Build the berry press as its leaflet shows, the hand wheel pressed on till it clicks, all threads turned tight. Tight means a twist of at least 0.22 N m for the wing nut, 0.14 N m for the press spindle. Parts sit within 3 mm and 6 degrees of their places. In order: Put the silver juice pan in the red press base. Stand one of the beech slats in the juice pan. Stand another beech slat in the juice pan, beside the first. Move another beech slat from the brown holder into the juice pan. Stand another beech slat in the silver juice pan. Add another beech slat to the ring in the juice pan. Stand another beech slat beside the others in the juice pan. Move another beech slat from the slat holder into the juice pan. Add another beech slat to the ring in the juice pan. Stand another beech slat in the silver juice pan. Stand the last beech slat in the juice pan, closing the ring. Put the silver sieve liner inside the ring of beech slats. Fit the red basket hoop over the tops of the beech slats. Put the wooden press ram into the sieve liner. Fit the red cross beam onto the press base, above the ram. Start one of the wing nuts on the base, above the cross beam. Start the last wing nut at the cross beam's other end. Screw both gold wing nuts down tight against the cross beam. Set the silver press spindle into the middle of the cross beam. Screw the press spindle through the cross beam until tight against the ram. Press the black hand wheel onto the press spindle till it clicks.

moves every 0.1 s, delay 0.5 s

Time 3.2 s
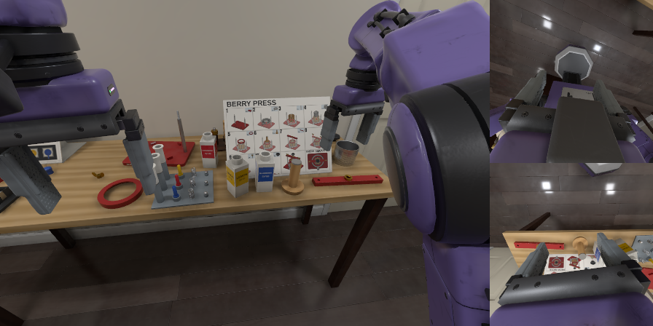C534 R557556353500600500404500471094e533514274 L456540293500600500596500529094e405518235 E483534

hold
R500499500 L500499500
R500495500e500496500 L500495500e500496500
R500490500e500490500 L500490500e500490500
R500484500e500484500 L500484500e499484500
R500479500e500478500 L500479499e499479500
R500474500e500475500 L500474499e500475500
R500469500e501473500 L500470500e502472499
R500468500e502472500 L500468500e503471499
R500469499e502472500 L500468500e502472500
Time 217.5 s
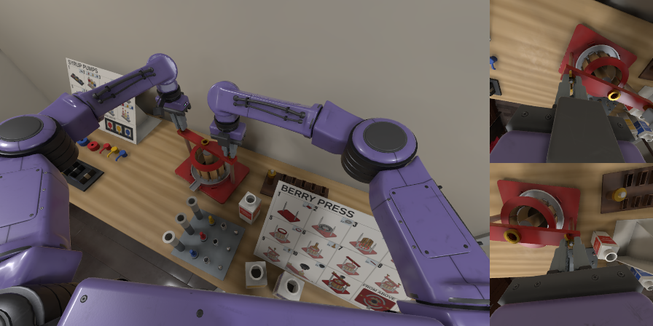C554 R486629352500600500591500459013e554565303 L440629384500600499590499456012e406567308 E506554

R501499500500539500500 L500500500500538500500
R501499500500531500500 L500500500500531500500
R501499499500523500500 L500500500500524500500e500505501
R501499499500514500500 L500500500500515500500
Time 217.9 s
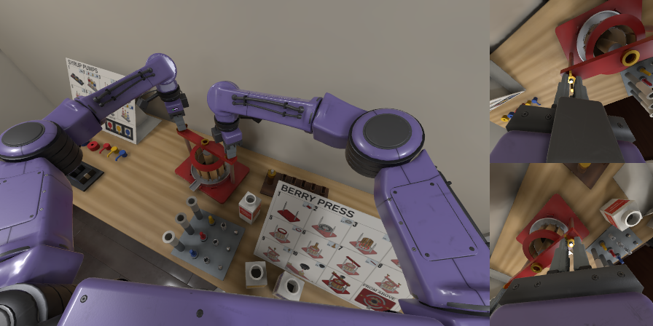C554 R486629352500600500535500406013e552559302 L440629384501600499531499405013e405570308 E506554

hold
hold
hold
hold
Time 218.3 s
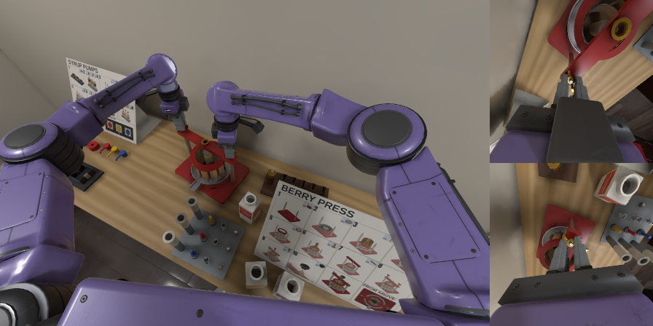C554 R486629352500600500492500400015e551556301 L440629384500600499489499401015e405571308 E506554

R500500500500500500500
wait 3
R500500500500501500511 L500500500500501500511
hold
hold
R501500499500500500500 L500500500
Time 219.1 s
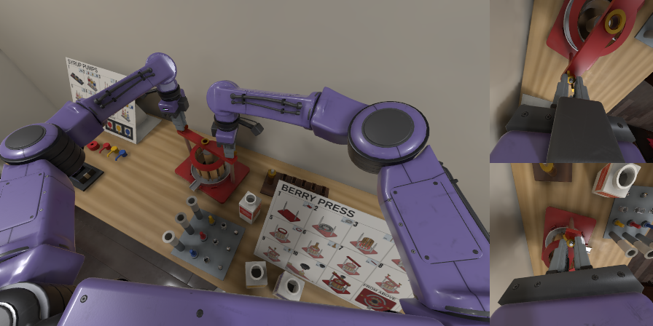C554 R486628353500600501484501401015e551555301 L440628384500600499480499402015e405572308 E506554

R501493499 L501494500
R503477498499501500500 L503479499
R510460497499502500500 L513466495500499500500
R526449492500506500500 L532462488500497500500
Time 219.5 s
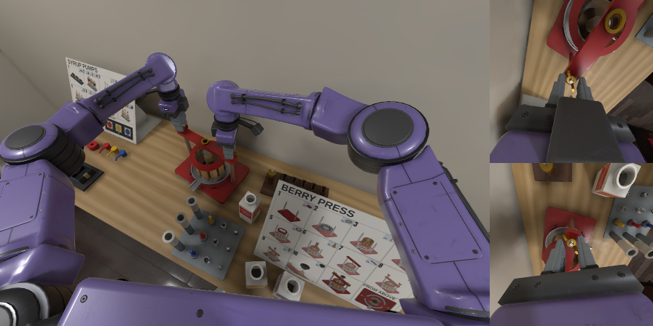C554 R486628353500600501484500401026e551555301 L440628384500600499480499402026e405572308 E506554

R544449486500509500500e546462488 L552470481500495500500e512484504
R562459480500512500500e562463483 L568484476500494501500e517490507
R573472477499514500500e570470478 L574497474500493501507e522495509
R579485475499515500500e572476473 L577506474500493500500e527497510
R580492475499515499500e571483469 L576510474500492500508e532497510
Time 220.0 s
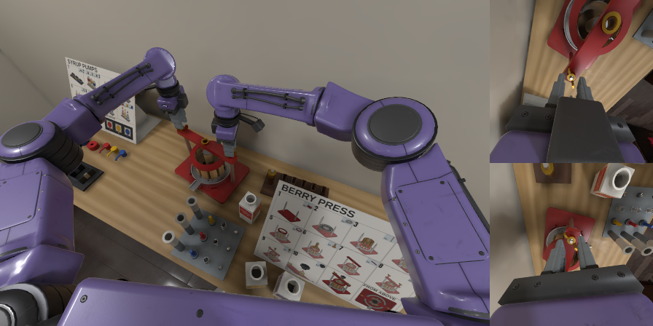C554 R487623352500600500483500402026e552552300 L441623384501600499480499402026e405570308 E506554

R580496474499515499500e568488464 L575511473500492500500e536498511
R580497473499516499500e565493460 L575511472500492500508e540498510
R581497473499517500500e562498456 L575511472500492499500e544499509
R581497474499517500500e559503452 L575511473500492499507e548500507
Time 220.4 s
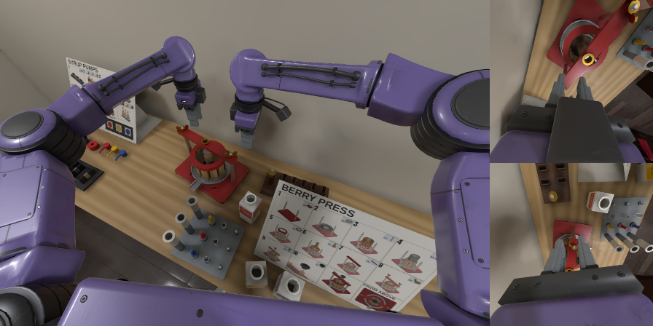C554 R504608347499600501471501404026e570540296 L460616377500600500486500401033e410565311 E506554

R581497474499516500500e556508450 L575514474501492499500e552503503
R580498474499516499500e551514447 L571522475501492500500e553508503
R580498474499516499500e548519445 L562537478501492500500e550516500
R580498474499516499500e543525444 L550551482500493500500e543525498
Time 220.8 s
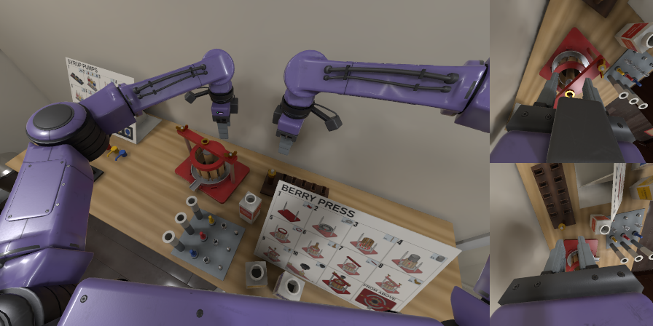C554 R531606339500600501455501411026e593535284 L485620368500600500495500400049e422564314 E506554

R580497474499515499500e539531444 L535564487500493499500e533532497
R579498475499515499500e533538447 L522566492500494499500e525534495
R578498475499514499500 L510558496e514529496
R572498477499512499500 L503543499501497500500e510523497
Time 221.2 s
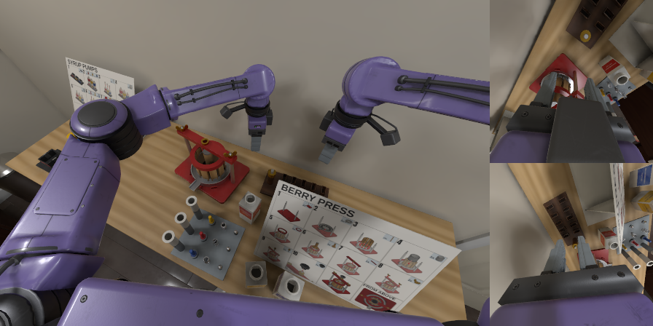C554 R557605330499600501439500421026e612537267 L510624360500600500504500400056e438565316 E506554

R561498480499510499500 L500525500
R544499485499507499500
R526500491
hold
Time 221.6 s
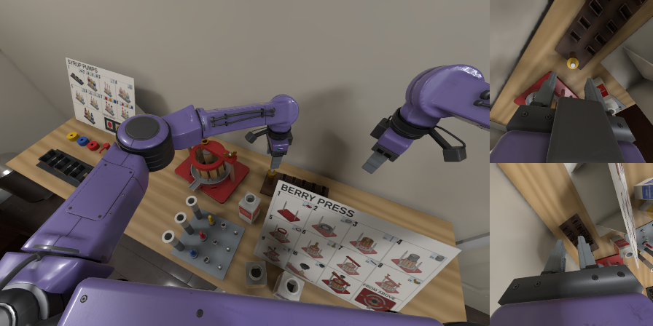C554 R583604322499600501426500433026e625546249 L524643355500600500513500401056e451574315 E506554

hold
hold
hold
L500510500
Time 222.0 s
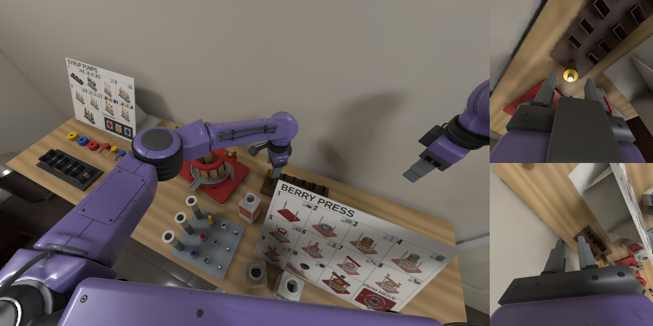C554 R604603315499600501418499442026e631560236 L525654354499600500515500401056e454580314 E506554

L499520501499500499500
L499526501
L499524501
L500516500
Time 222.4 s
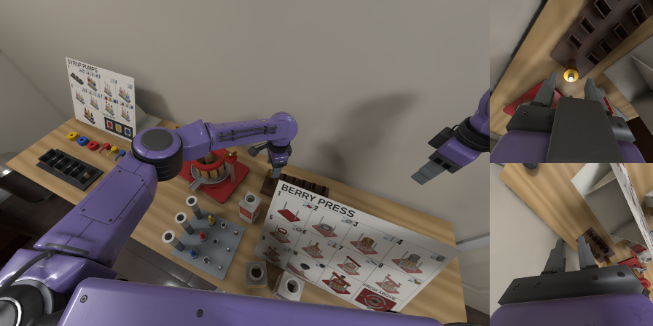C554 R607603314500600500418500443026e632562235 L525654354500600500515500401056e454580314 E506554

R500500500 L500509500501500500460
L500503500501500500460
L500501500500500500460
L500500500500500500490
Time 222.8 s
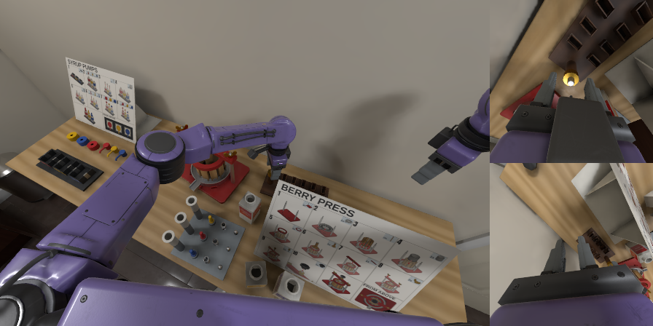C554 R607603314500600500418500443026e632562235 L525659354500600500515500401056e455582313 E506554

L500498500500500500490
L500484500500500500490
L500466500e492484504
Re501504501 L499444500500498500500e489472507
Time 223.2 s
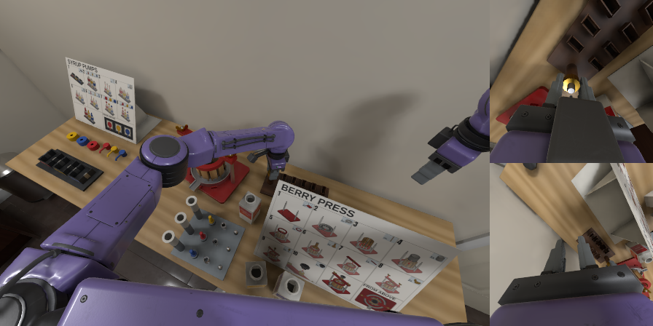C554 R607603314500600500418500443026e632562235 L525663355500600500515500401031e456584313 E506554

L498430500500493500500e487464506
L494421501500480500500e484456504
L489419502500466500500e483452502
L480422504500455500500e480449500
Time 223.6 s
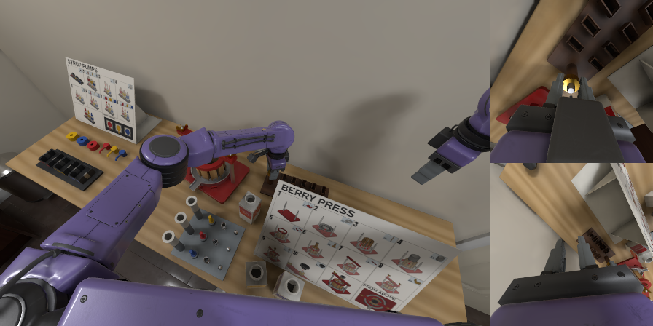C554 R607603314500600500418500443026e632562235 L525662354500600500515500401031e456584313 E506554

L470427506500448500500e474449497
L458438509499445500500e467454495
L447451511499444500500e460460493
L437468514499443500500e454468491
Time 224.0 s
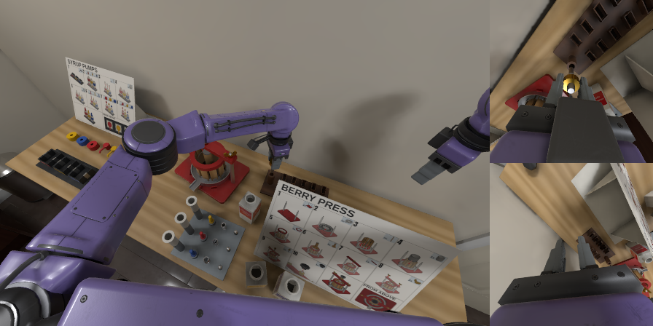C554 R607603314500600500418500443026e632563235 L524642355501600500523500403031e452573315 E506554

L430483516499443500500e451475489
L426495516499443500500e450482488
L424503516499444500500e452487487
L424506516500446500500e454491486
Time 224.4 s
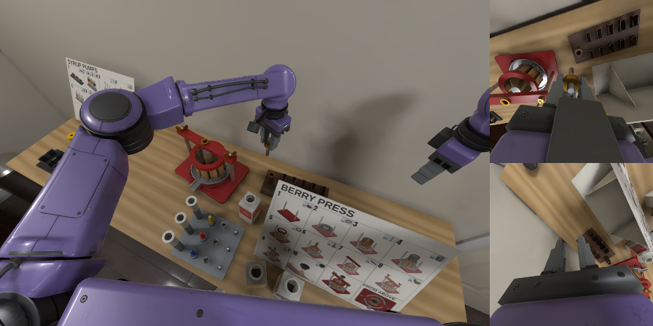C554 R607603314500600500418500443026e632563235 L516618356501600501570500428031e443557314 E506554

L426508516500450501500e459495485
L437506513500459501500e467497487
L452505510500470501500
L471502506500483500500
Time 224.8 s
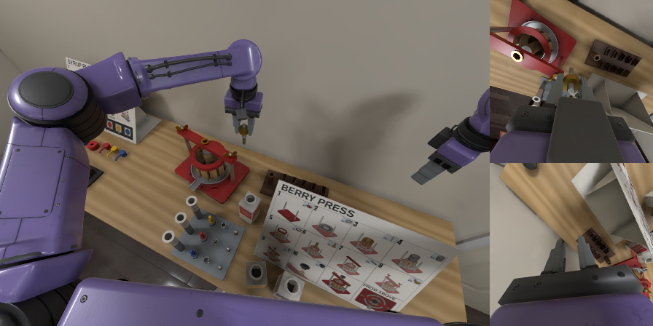C554 R607603314500600500418500443026e632563235 L495610361501600501599499485031e427548311 E506554

hold
hold
hold
hold
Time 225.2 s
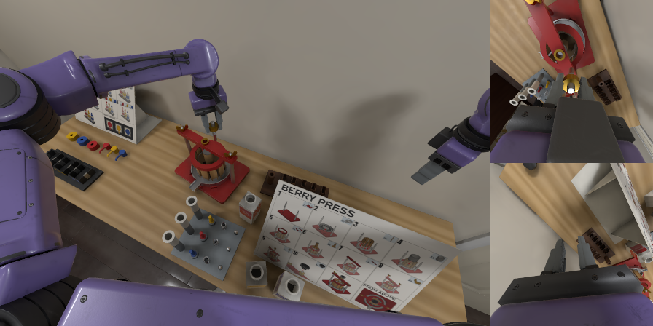C554 R607603314500600500418500443026e632563235 L471612366500600500591500542031e413545306 E506554

hold
L500500500
L500502500499500500500
L500504501
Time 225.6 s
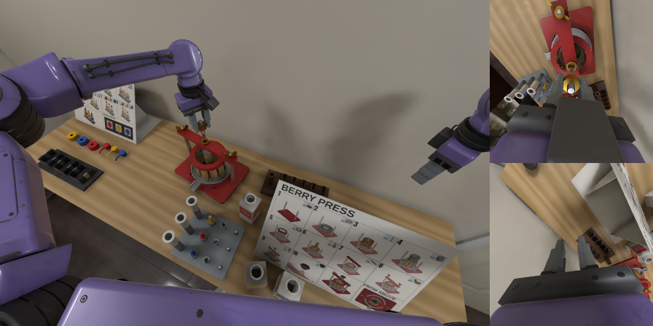C554 R607603314500600500418500443026e632563235 L463613368500600500583500555031e410545305 E506554

L500505500
L500506500
L500506500
L500507500
L500507500
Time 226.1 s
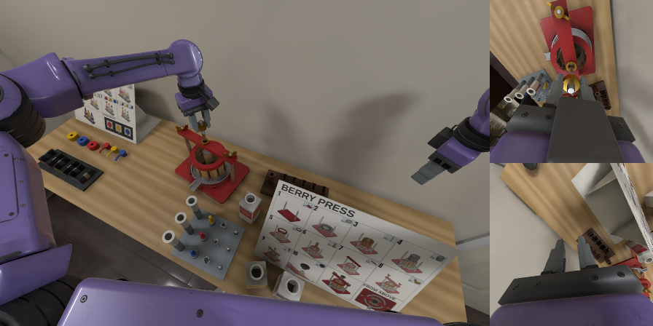C554 R607603314500600500418500443026e632563235 L463614368500600500584500555031e410545305 E506554

L500507500
L500507499
L500507499
L500506499
